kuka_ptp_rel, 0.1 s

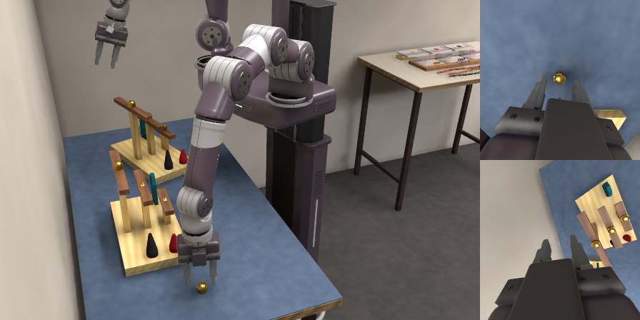R joints 35 -4 25 118 0 21 75, 353 -397 364, 28 -20 -94, -89 31 -33, 40. L joints 22 63 26 68 0 23 40, 465 352 36, -1 0 -100, 88 -48 -1, 50. Torso joints 816. Base. Camera 901 1131 845, -51 -71 -48, -81 58 -1

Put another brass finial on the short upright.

L: PTP_REL {A1 0.03, A2 1.05, A3 -0.11, A4 -0.83, A5 0.00, A6 -0.11, A7 -0.02}
